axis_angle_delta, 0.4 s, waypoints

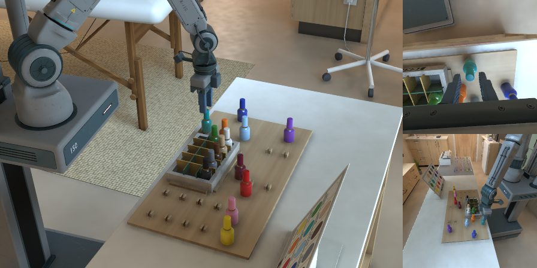R 408 310 102, 0 0 -100, 10 99 0, 32. Base. Camera 897 -1148 1043, -27 78 -56, 95 31 -3

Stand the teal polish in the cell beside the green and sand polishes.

position: 0.0 0.0 -2.4; gripper: 0.0
base: 0.0 0.0 0.0
